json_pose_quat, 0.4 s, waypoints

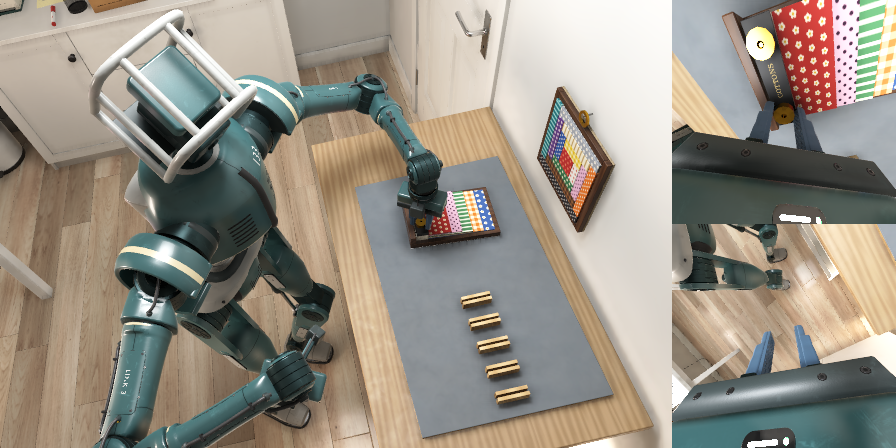R 302 -286 221, -23 18 -96, 97 10 -22, 30. L 417 234 77, -1 0 -100, 100 -7 -1, 29. Base. Camera 597 -540 1237, -27 50 -82, 94 33 -11
{"right": {"position": [0.302, -0.286, 0.221], "rotation": [0.149, -0.669, -0.728, 0.013], "gripper": 0.030}, "left": {"position": [0.417, 0.234, 0.077], "rotation": [0.005, -0.730, -0.683, 0.005], "gripper": 0.029}, "base": [0.000, 0.000, 0.000]}

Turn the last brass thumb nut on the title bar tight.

{"left": {"rotation": [0.005, -0.755, -0.655, 0.005], "gripper": 0.017}}
